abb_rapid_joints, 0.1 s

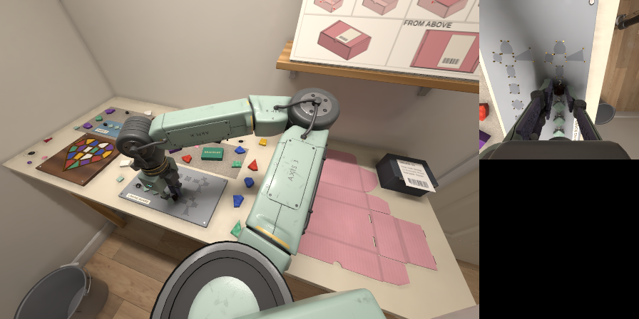R joints 44 106 -83 133 -74 84 29, 539 142 813, 0 0 -100, -87 50 0, 24. Torso joints 565. Base. Head -11 49. Camera 233 -15 1292, 65 -13 -75, -20 -98 0
MoveAbsJ [44.4,105.6,-83.1,133.0,-74.0,84.3,28.7], vmax, fine, tool0;
g_MoveTo 24.1;
Set_torso [565.2];
Set_base [0.0,0.0,0.0];
Set_head [-11.3,48.5];

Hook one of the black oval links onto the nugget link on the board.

MoveAbsJ [44.6,106.2,-81.7,132.6,-72.7,85.0,28.3], vmax, fine, tool0;
